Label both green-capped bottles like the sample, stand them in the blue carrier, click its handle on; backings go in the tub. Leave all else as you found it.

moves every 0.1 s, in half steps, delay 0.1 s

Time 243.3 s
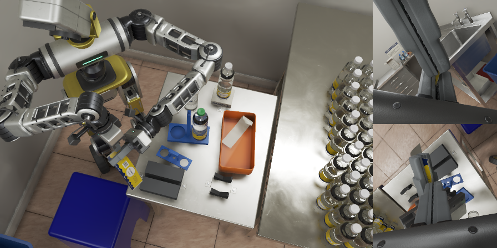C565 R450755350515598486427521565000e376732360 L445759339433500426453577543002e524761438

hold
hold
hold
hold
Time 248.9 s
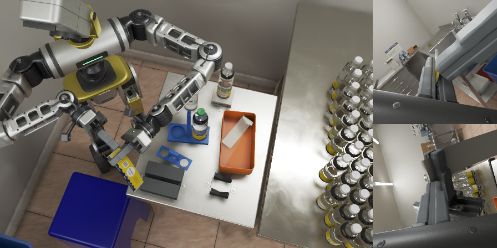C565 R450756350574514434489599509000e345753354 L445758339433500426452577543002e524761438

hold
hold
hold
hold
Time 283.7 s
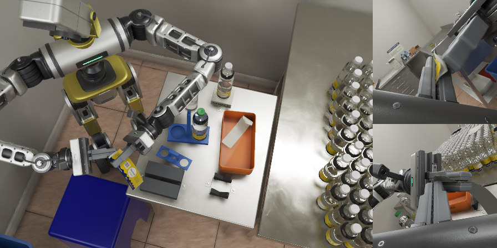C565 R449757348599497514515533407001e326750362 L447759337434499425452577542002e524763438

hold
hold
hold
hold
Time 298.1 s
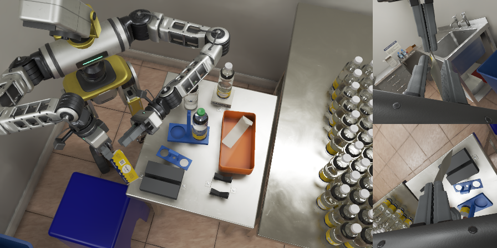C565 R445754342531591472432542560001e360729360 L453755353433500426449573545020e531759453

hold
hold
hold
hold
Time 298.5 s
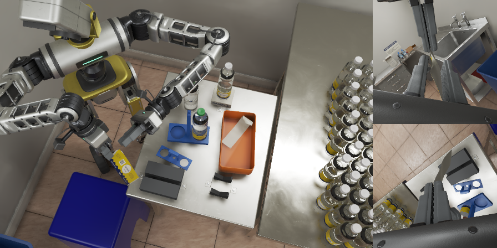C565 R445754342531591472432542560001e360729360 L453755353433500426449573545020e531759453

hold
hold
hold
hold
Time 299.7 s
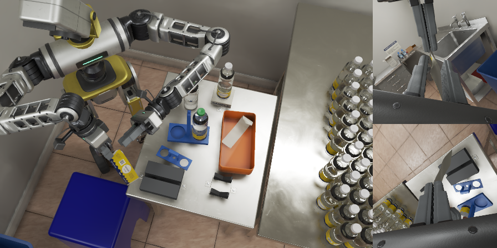C565 R445754342531591472432542560001e360729360 L453755353433500426449573545020e531759453

L500498498507508503493
L499494494511514508500
L497490492518522513500e493518479
L495488491523528517500e490516473
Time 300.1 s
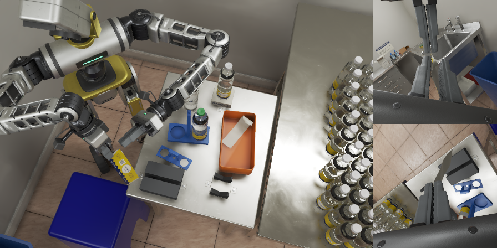C565 R445754342531591472432542560001e360729360 L452754352428501431450568553013e530761452

L495490491519524515500e488510472
L495496491514518512500e488508474
L495500491e491508479
L497504490
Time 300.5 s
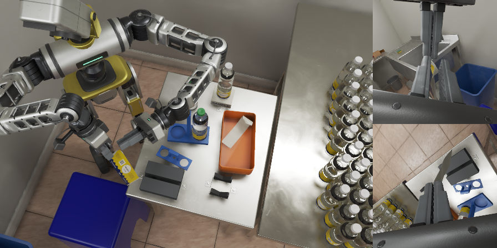C565 R445754342531591472432542560001e360729360 L451753350417501444454555569013e528764445

L495506493
L497506492
L497506494
L499504496
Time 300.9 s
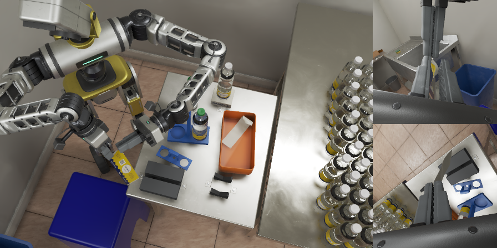C565 R445754342531591472432542560001e360729360 L450754349418501443454555569013e527765444

hold
hold
hold
hold
L500500500500500500487
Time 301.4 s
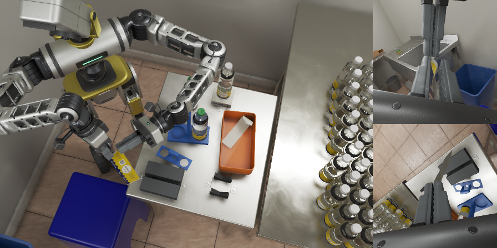C565 R445754342531591472432542560001e360729360 L450754348418501443453555569013e527765444

hold
hold
L498500500
hold
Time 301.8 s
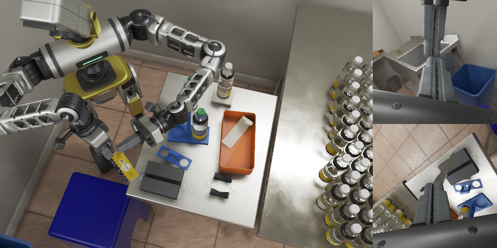C565 R445754342531591472432542560001e360729360 L451754348418501443453555569001e527765444

hold
hold
hold
hold
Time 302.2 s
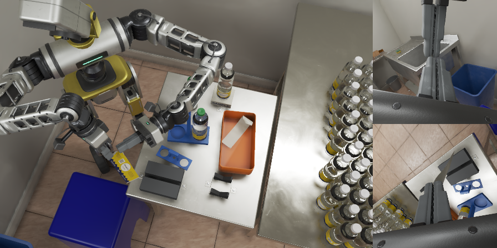C565 R445754342531591472432542560001e360729360 L450754348418501443453555569001e527765444

hold
hold
hold
L500500500
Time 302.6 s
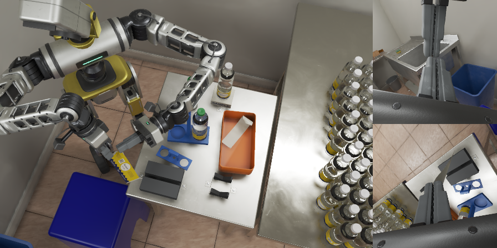C565 R445754342531591472432542560001e360729360 L450754348418501443453555569001e527765444

L502498498
L505498495
L507498493
L507496491
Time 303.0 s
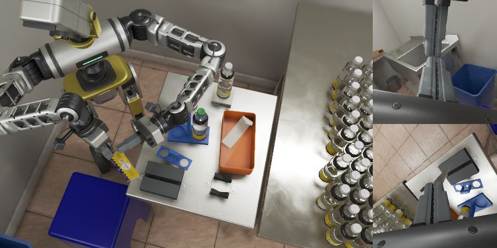C565 R445754342531591472432542560001e360729360 L451754348417501444454555569001e527765443

L509496491
L509496491
L509498493
L509498493
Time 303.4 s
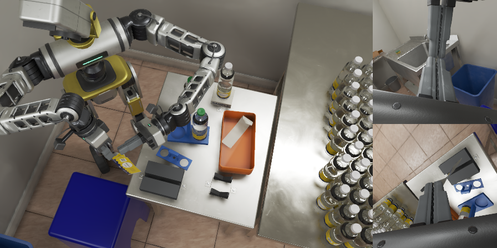C565 R445754342531590471432543560001e360729360 L452753346417501444454555569001e526765442

hold
hold
hold
hold
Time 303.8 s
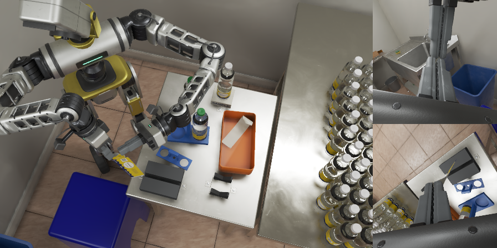C565 R446754342532590471433543560001e360729360 L452753346417501444454555570001e526765442

hold
L504502501
L503502504
L499504508
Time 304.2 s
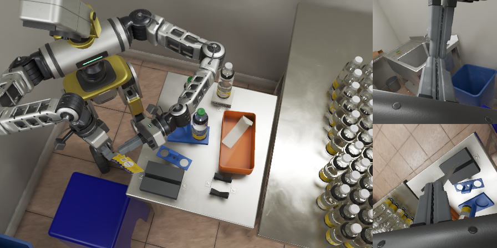C565 R445754342532590471433543560001e360729360 L452753346417501444454555569001e526765442

L496506511
L493506509
L493504507500500500510
L497502505
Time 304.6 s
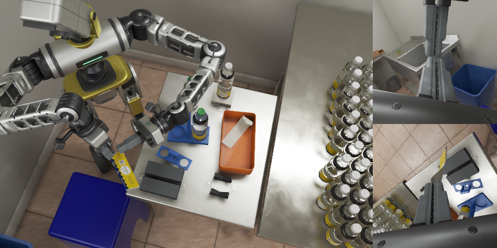C565 R445754343531591472432542560001e360729360 L451754348418501443453555569002e527765443

hold
hold
hold
hold
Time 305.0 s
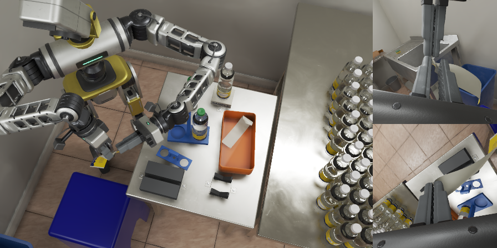C565 R445754342531591472432542560001e360729360 L450754348418501443453555569011e527765444

hold
hold
hold
hold
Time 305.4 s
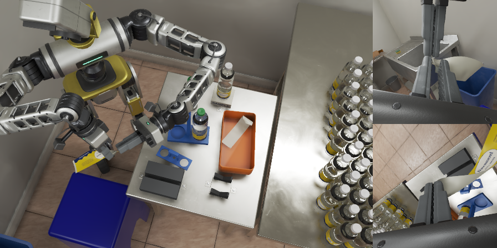C565 R445754342531591472432542560001e360729360 L450754348418501443453555569011e527765444

hold
hold
hold
hold
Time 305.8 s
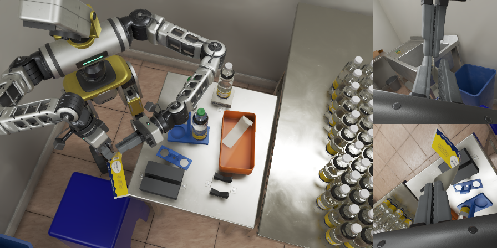C565 R445754342531591472432542560001e360729360 L450754348418501443453555569011e527765444

hold
hold
hold
hold
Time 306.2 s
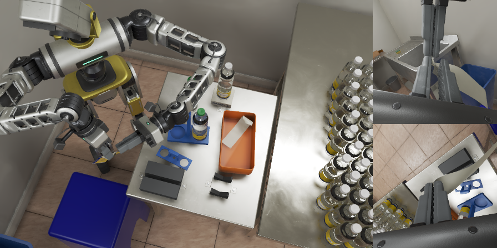C565 R445754342531591472432542560001e360729360 L450754348417501444453555569011e527765444

hold
hold
hold
hold
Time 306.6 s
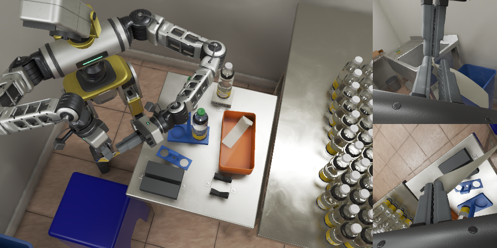C565 R445754342531591472432542560001e360729360 L450754348417501444453555569011e527765444

hold
hold
hold
hold
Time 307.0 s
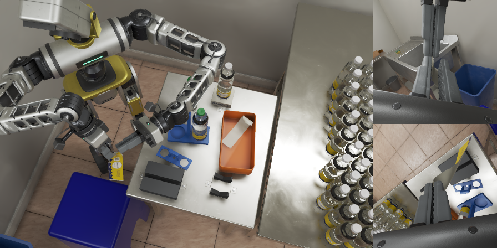C565 R445754342531591472432542560001e360729360 L450754348417501444453555569011e527765444

hold
hold
hold
hold
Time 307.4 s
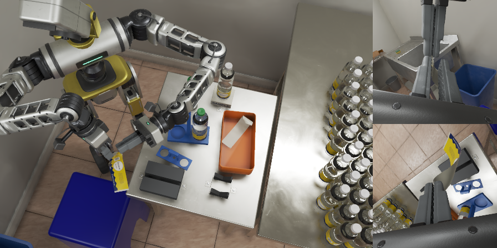C565 R445754342531591472432542560001e360729360 L450754348417501444453555569011e527765444

hold
hold
hold
hold
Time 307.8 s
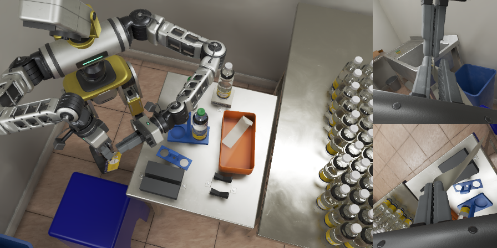C565 R445754342531591472432542560001e360729360 L450754348417501444453555569011e527765444

hold
hold
hold
hold
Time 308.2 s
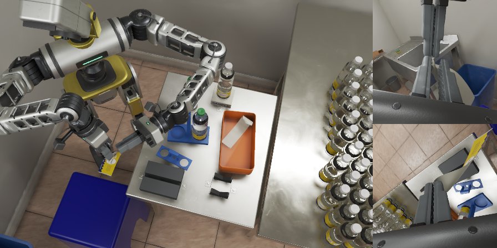C565 R445754342531591472432542560001e360729360 L450754348417501444453555569011e527765444

hold
hold
hold
hold
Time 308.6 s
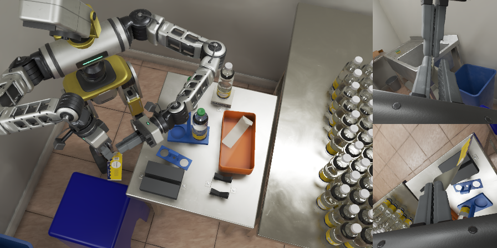C565 R445754342531591472432542560001e360729360 L450754348417501444453555569011e527765444

hold
hold
hold
hold
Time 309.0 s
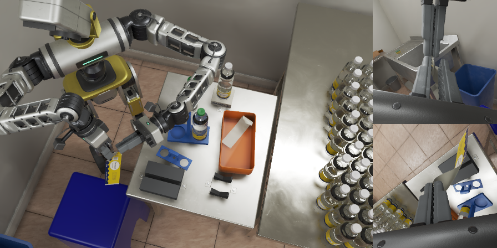C565 R445754342531591472432542560001e360729360 L450754348417501444453555569011e527765444

hold
hold
hold
hold
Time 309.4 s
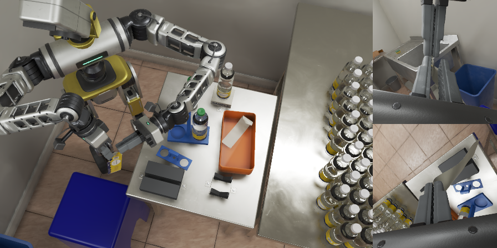C565 R445754342531591472432542560001e360729360 L450754348417501444453555569011e527765444

L500500500500500500509
L500498500
L502496500
L504496501
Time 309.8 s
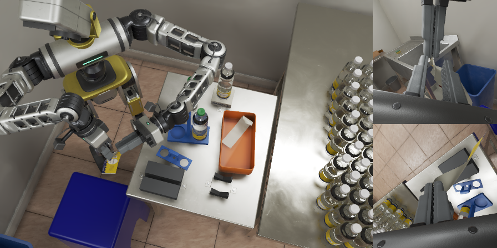C565 R445754342531591472432542560001e360729360 L450754348417501444454555569020e527765444

L505494503
L505494505
L505492505
L505492505
